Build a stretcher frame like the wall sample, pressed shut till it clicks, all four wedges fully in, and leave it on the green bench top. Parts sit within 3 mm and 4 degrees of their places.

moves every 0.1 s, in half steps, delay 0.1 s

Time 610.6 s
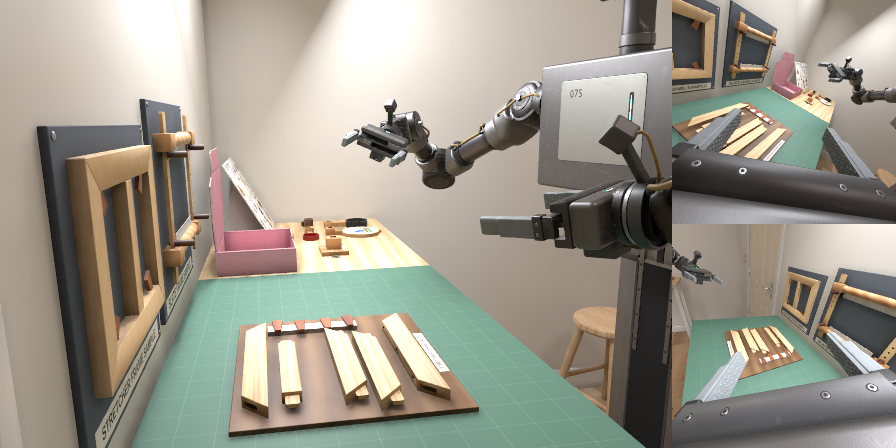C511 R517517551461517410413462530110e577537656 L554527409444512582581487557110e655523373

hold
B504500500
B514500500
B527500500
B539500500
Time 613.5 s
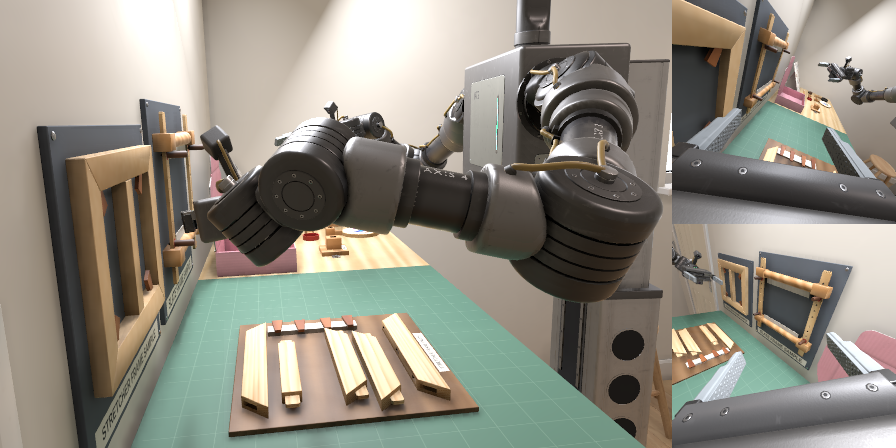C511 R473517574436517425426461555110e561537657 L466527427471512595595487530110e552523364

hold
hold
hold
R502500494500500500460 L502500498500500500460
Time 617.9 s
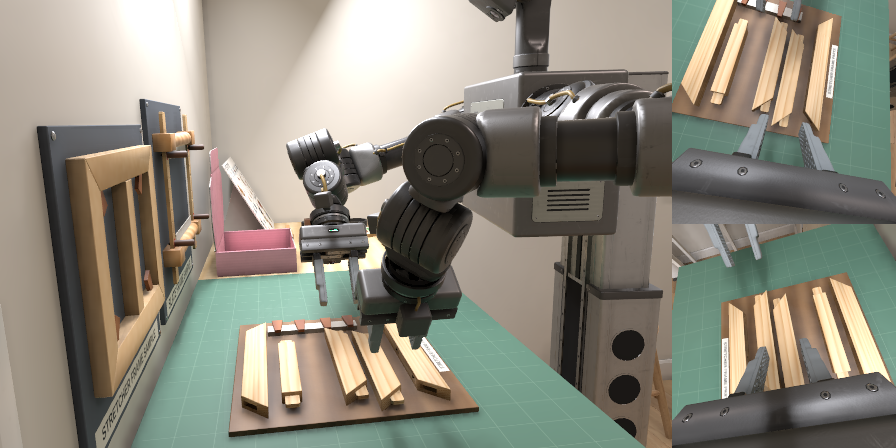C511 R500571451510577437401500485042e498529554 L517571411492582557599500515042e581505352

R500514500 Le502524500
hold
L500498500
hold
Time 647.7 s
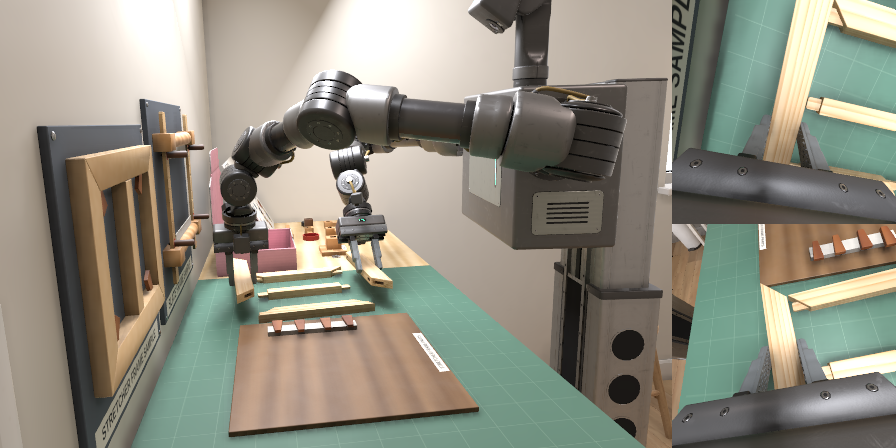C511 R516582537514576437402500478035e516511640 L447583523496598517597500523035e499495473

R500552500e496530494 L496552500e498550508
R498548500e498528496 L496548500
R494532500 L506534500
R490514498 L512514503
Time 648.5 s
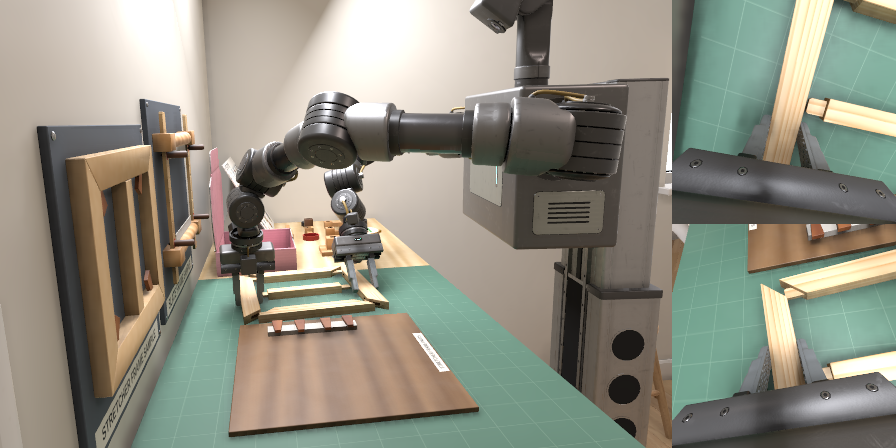C511 R513593536515576437403500477035e515518638 L450594524495598517597501523035e498503473

R476506497 L524504507
R476506495 L524504507
R476506495 L522504505
R476506495 L520504505
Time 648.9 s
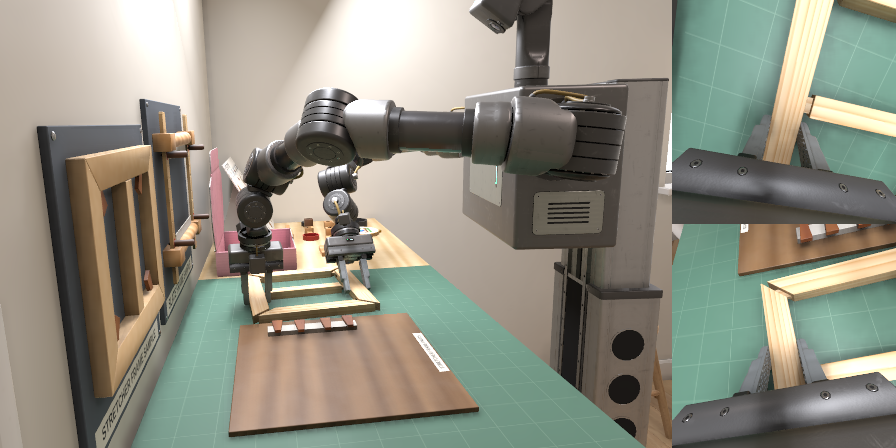C511 R509593535515576437403500477035e513518636 L455594525495598517597501523035e497502470

R484506497 L512504503
hold
hold
R490506500 L508504502
R486506499 L512504505
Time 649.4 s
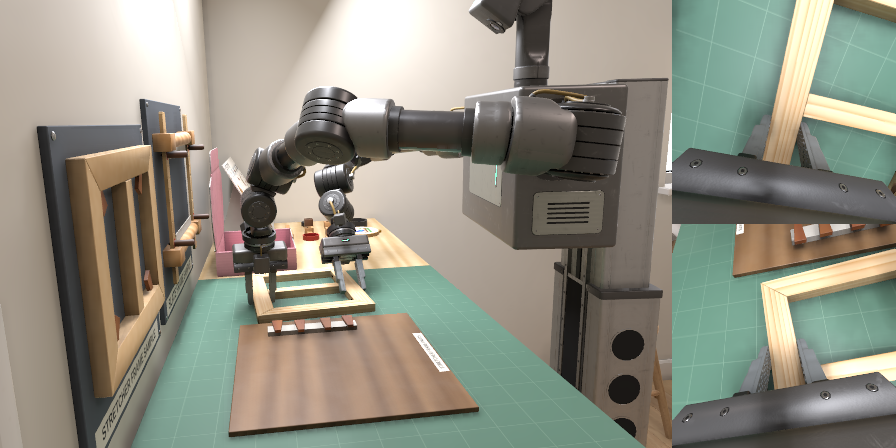C511 R507593535515576437403500476035e512518635 L457594525495598517597501523035e497501469

R482508497 L516506505
R480508497 L518506505
L518506507500502496500
hold
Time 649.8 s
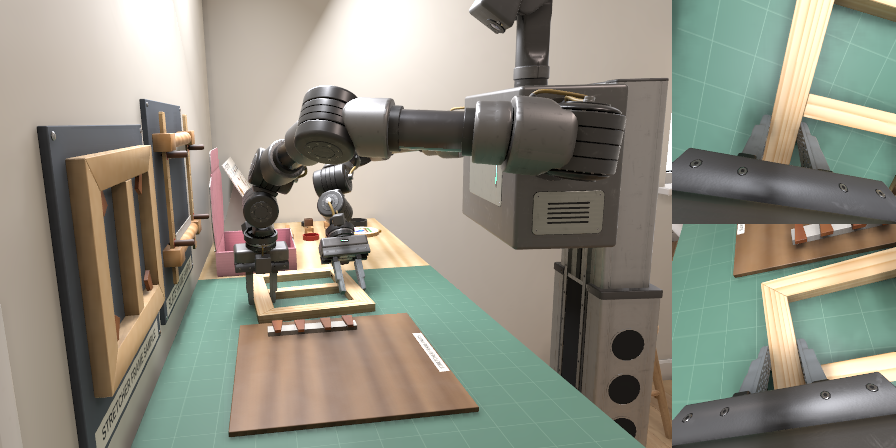C511 R507593535517576437403502476036e512518634 L457594525494598517597502524035e497501468

hold
R486506499 L512504507
R492504500 L506502504
R498502502 L500500502
R502502502 L494500502
R504500502 L494498500
hold
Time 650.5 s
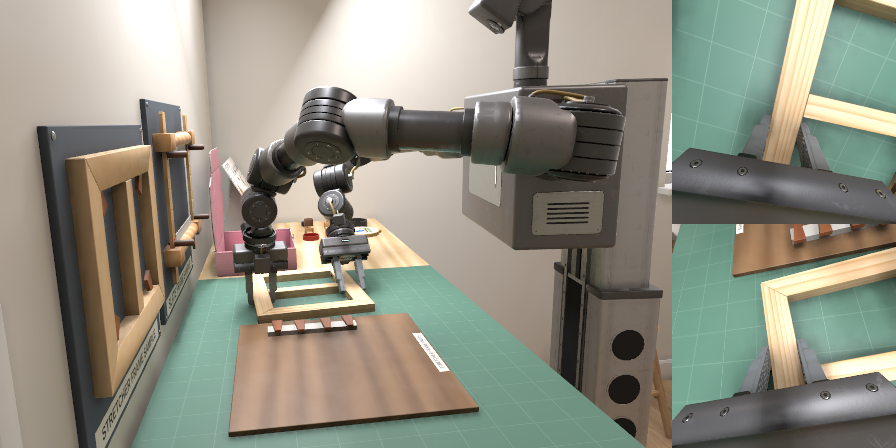C511 R507593535515576437403501477036e512518635 L456594525495598517597501523036e497501469

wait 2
R502500502 L496498498
R500500502500500502515 L498498498500500500515
hold
R500500500
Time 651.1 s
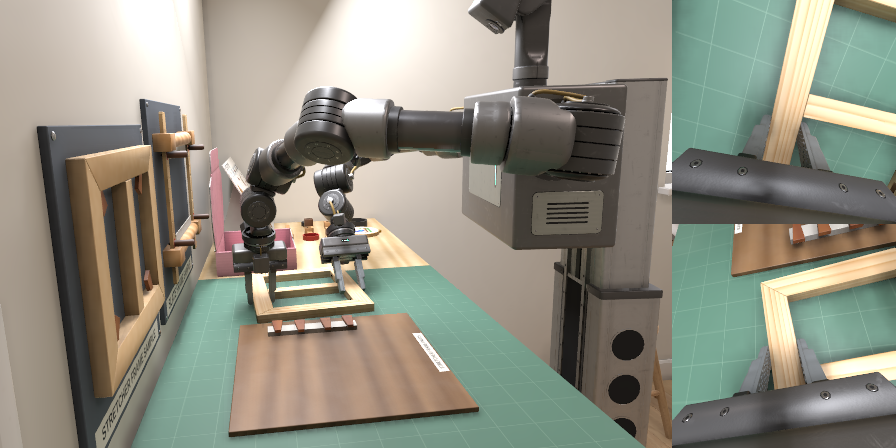C511 R507593535515576437403500477035e513518635 L456594526495598517597501523035e497501469

hold
hold
hold
hold
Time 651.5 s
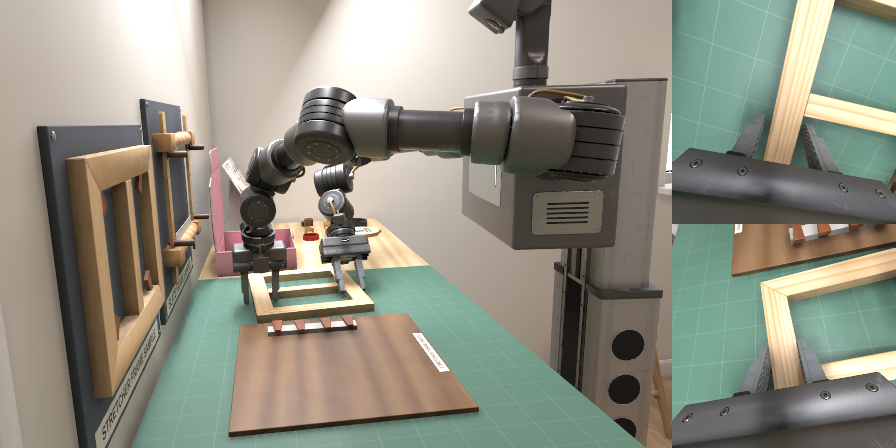C511 R507593535515576437403500477042e513518635 L456594525496598517597500523050e497501469

hold
R500496500 L502496500
R502476502 L500476496
R500454502500500500479 L500452490500500500479
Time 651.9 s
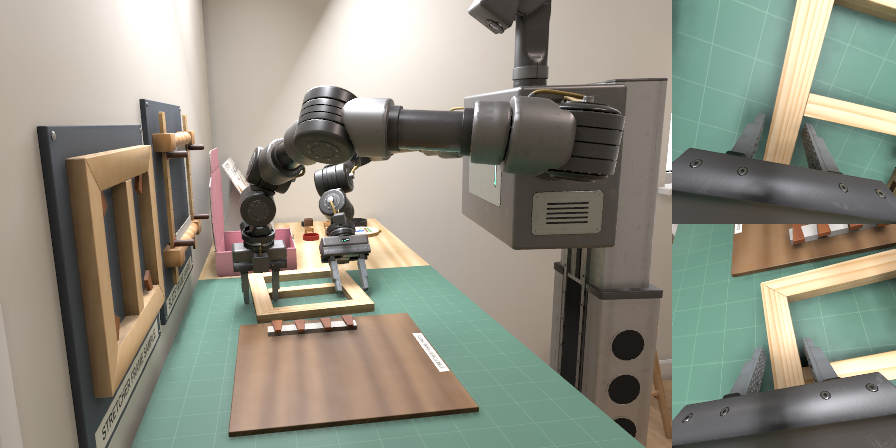C511 R507593535515576437403500477050e513518635 L456593525496598517597500523050e497501469

R488440489e494454496 L509438472504500500500
R475440473500502500500 L516438451508500500500
R458458448 L524458427512502501500
R445482429500504498500 L530482411514504501500
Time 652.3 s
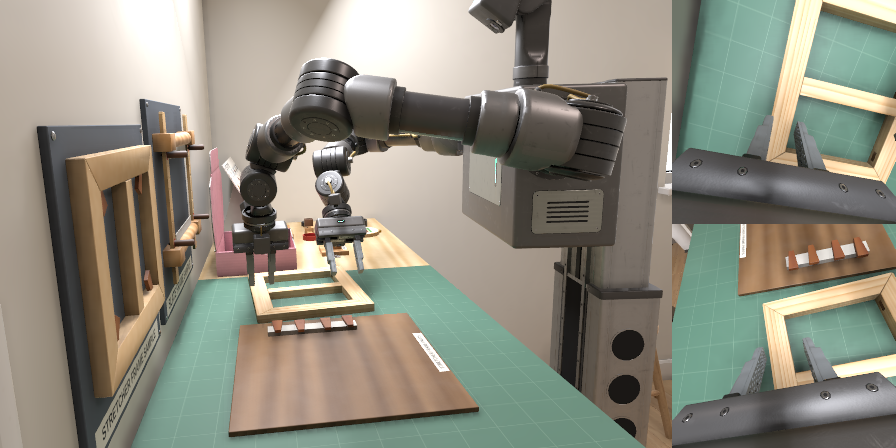C511 R503580532514576437402499478050e511510634 L459581518495598521597500523029e496491459

R438492421500506500500 L535494408514504501500
R438494423 L534492410514502503500
R442494425500504502500 L536490410514502503500
R442494423500506500500 L536490410516504503500
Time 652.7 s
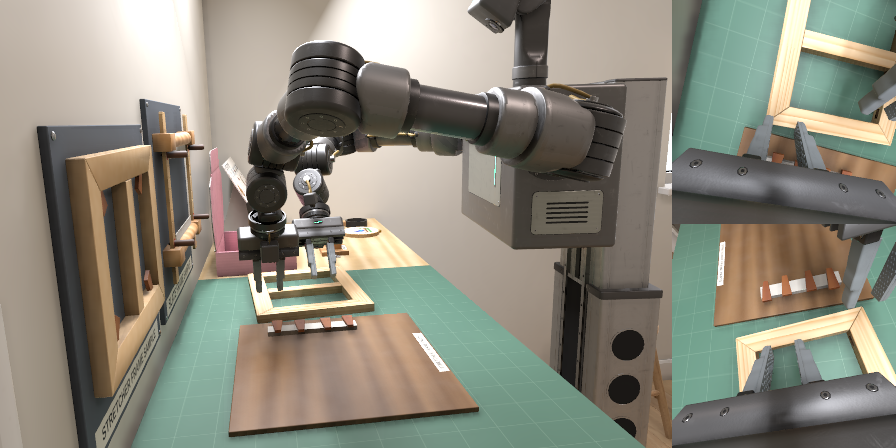C511 R490579515513576437402500480029e502509619 L466579498494595531598500520029e497489430

R440494423 L537492408516504501500
R440494425500504502500 L535494408514504501500
R443494429500504502500e478490421 L537494408514504501500e559506389
R449494435500504500500 L536492410514502503500e567506395
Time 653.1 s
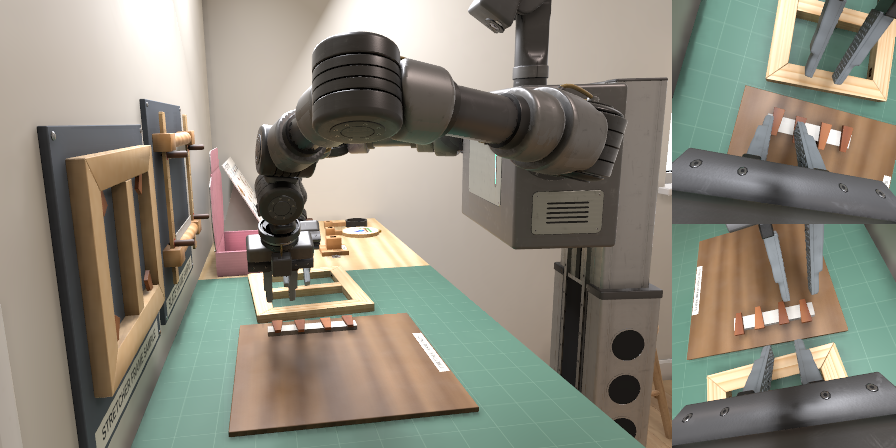C511 R477577499511577437401500484029e495509601 L473577478493591541598500518029e506491403

R460494450500504502500 L536490412514502503500
R474496467500504502500 L534490412514504503500
R487498483 L534492414514504501500
L532492423512504501500
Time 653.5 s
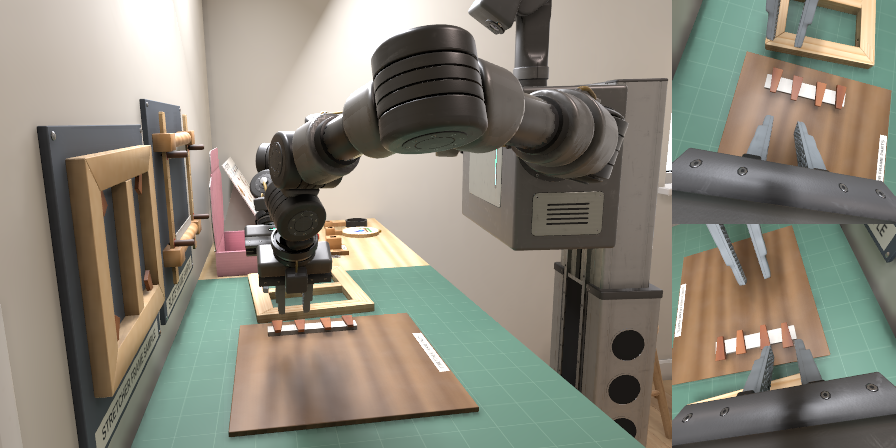C511 R469576489509577437401500486029e492507588 L481575459492586551599500516029e522493380

R500500502 L525494439510502500500
L516496459508500500500
L507498480
L502500494
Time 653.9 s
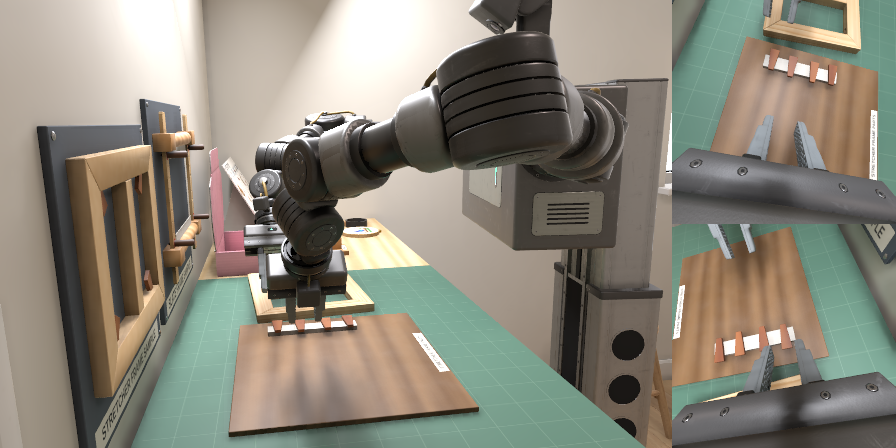C511 R469576489509577436401500486029e492507587 L486574447492582557599500515029e536496368

hold
hold
R502516492
R503534482
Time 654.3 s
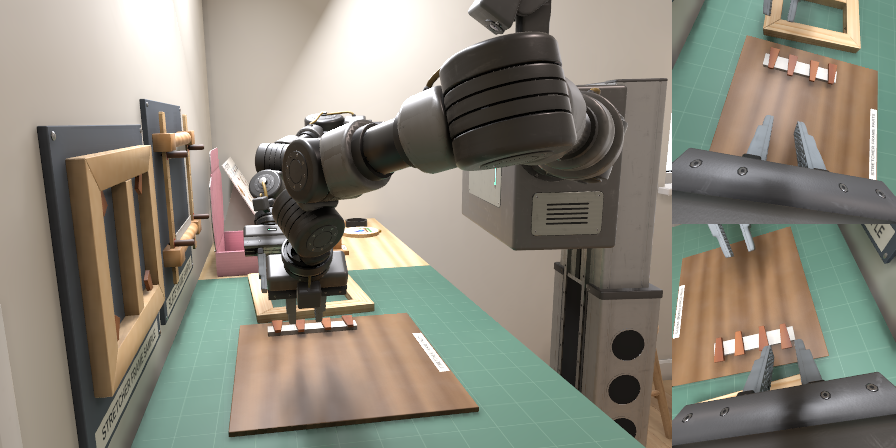C511 R469577489509577436401500486029e492507588 L486574447492582557599500515029e537497368

R503544480
R501542484
R502538490
R500530496
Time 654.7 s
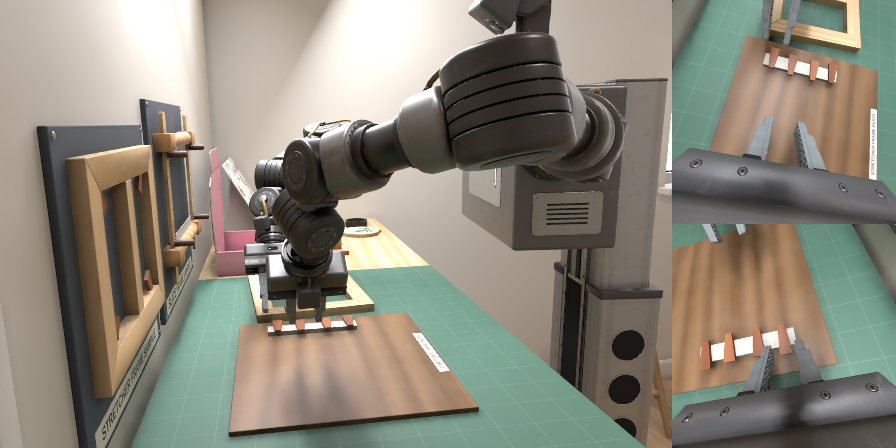C511 R470586485509577436401500486029e492513583 L486574447492582557599500515029e537497368

R502522498
R500514500
hold
R500502500
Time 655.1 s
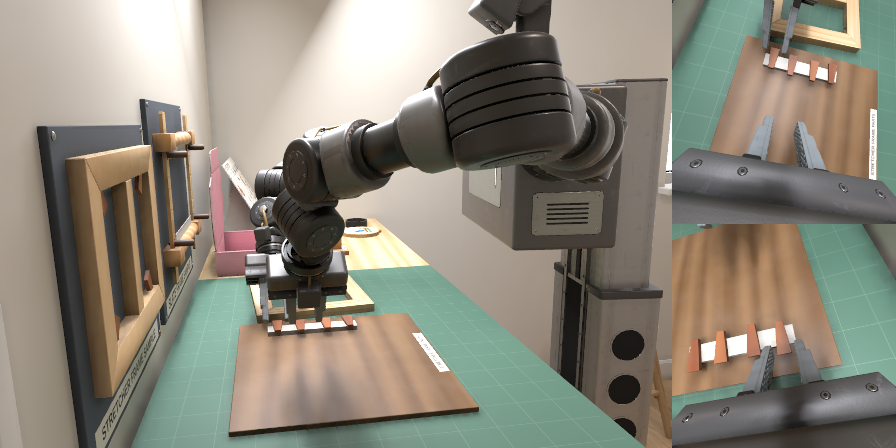C511 R470590485509577436401500486029e492516582 L486574447492582557599500515029e537497368

R502500500500500500471
hold
hold
hold
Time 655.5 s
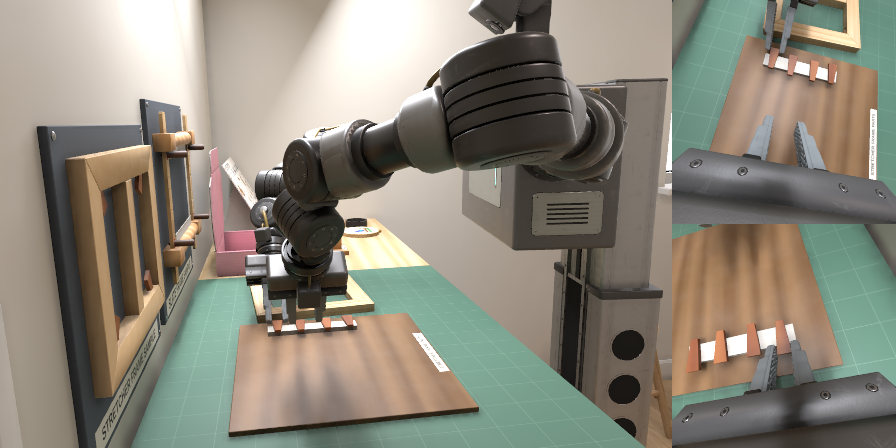C511 R470590485509577436401500486019e492516582 L486574447492582557599500515029e537497368

hold
hold
R500474504500502500500
R500452508500508500500
R499456522500520500500
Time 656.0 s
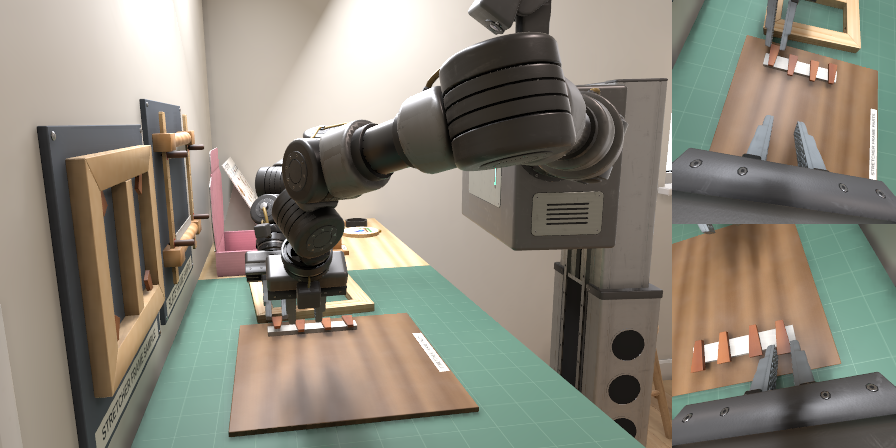C511 R470587485508577436401500488019e492515583 L486574447492582557599500515029e537497368

R498478534500530500500
R498492542498536500500
R498500542498538500500
R498502542500538500500
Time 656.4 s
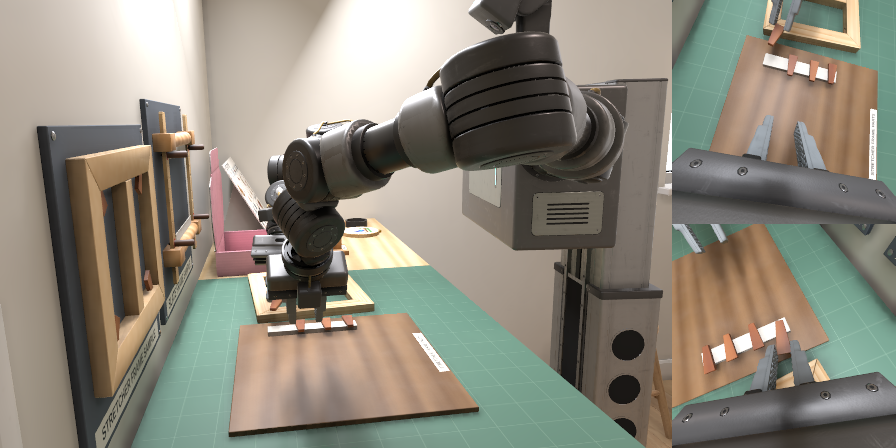C511 R469582492493576436401500510019e493513593 L486574447492582557599500515029e537497368

R498502542500538500500
R498500542500538500500
R498502544500538500500
R498502544500538500500
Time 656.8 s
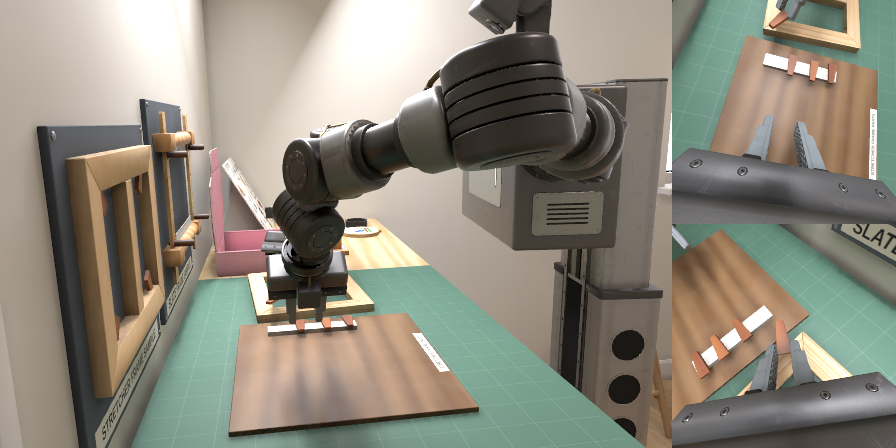C511 R469583502475576440408500538019e496515602 L486574447492582557599500515029e537497368

R500502544500538498500
R500500542500538498500
R498502544502538500500e500486508
R498502546502538500500
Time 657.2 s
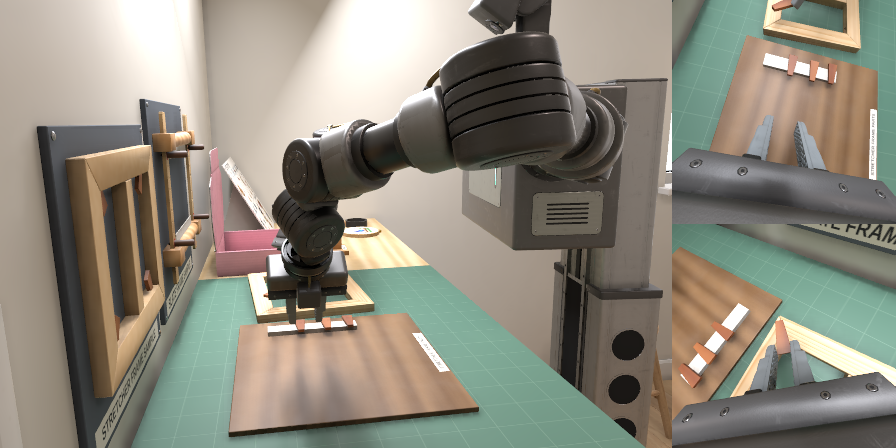C511 R469583511460576449422501563019e497515607 L486574447492582557599500515029e537497368

R500500546500538500500
R500502546500538500500
R500502546502538500500
R502502546502538500500
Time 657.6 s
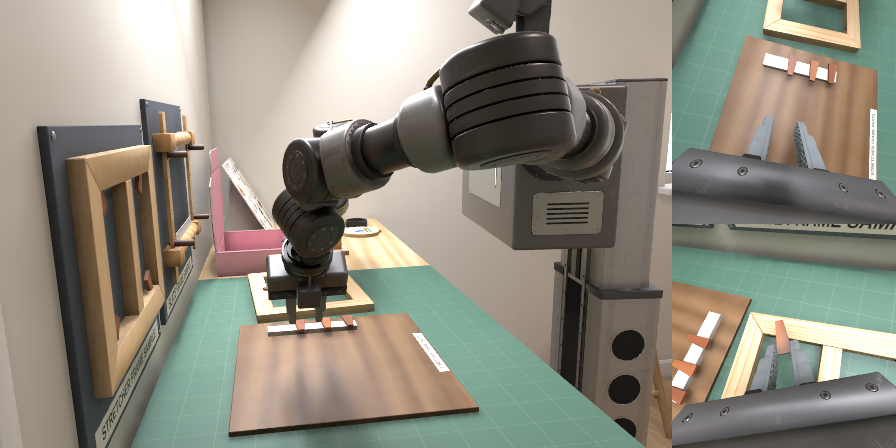C511 R468583521447576463443501582019e497513608 L486574447492582557599500515029e537497368

R500500546502540500500
R500502546500540500500
R502502546500540500500e487454447
R504502546502538500500e487436433
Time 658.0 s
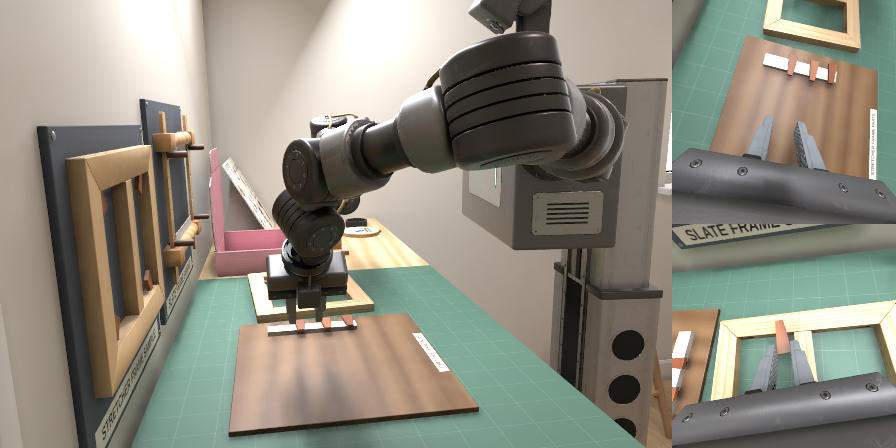C511 R469584531439576479469501595019e495509602 L486574447492582557599500515029e537497368

R502500548502540498500e492426428
R504500548502540498500e496430424
R504502548502540498500e502432424
R504502548500540500500e506440426 Le498494502
